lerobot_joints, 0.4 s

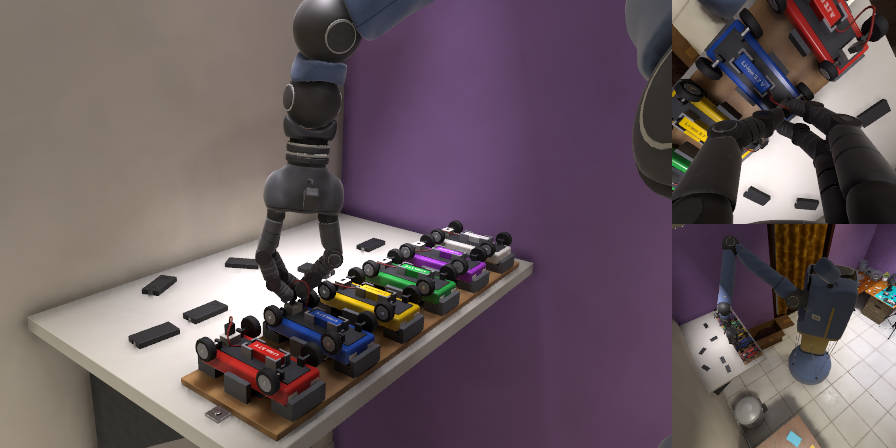R joints 19 125 -45 129 -46 16 111, 383 -658 889, 7 10 -99, 99 7 8, 0, tips 0 -11 176, 15 13 178, -15 0 174. Torso joints 588. Base. Camera 356 109 1231, -4 -95 -31, -100 3 3
{"j1.pos": 18.7, "j2.pos": 125.4, "j3.pos": -45.1, "j4.pos": 128.6, "j5.pos": -46.2, "j6.pos": 16.2, "j7.pos": 110.7, "grip.pos": 0, "thumb_x.pos": 0.0, "thumb_y.pos": -10.9, "thumb_z.pos": 175.8, "index_x.pos": 15.2, "index_y.pos": 13.2, "index_z.pos": 178.2, "middle_x.pos": -15.2, "middle_y.pos": -0.3, "middle_z.pos": 174.1, "t1.pos": 588.2, "forward.pos": 0.0, "left.pos": 0.0, "turn_left.pos": 0.0}

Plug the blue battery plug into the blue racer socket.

{"j1.pos": 18.0, "j2.pos": 125.4, "j3.pos": -44.4, "j4.pos": 128.9, "j5.pos": -46.7, "j6.pos": 15.7, "j7.pos": 116.7, "grip.pos": 0, "thumb_x.pos": 0.0, "thumb_y.pos": -8.5, "thumb_z.pos": 174.9, "index_x.pos": 15.2, "index_y.pos": 3.3, "index_z.pos": 174.3, "middle_x.pos": -15.2, "middle_y.pos": 3.1, "middle_z.pos": 175.3, "t1.pos": 588.0, "forward.pos": 0.0, "left.pos": 0.0, "turn_left.pos": 0.0}
